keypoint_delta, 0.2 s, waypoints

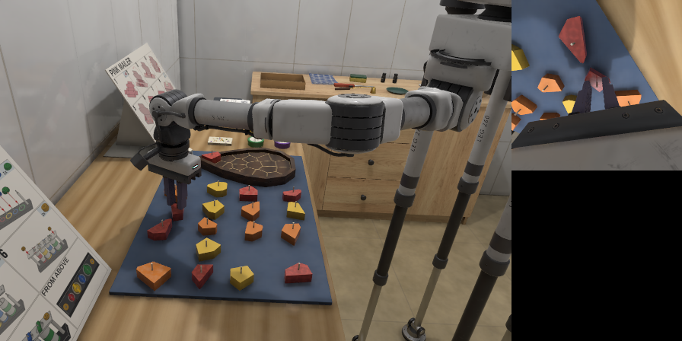R -158 483 737, 0 100 1, -88 0 48, 21. Base. Camera 531, 2 47 88, 100 -5 0

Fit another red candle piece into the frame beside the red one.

R501504501
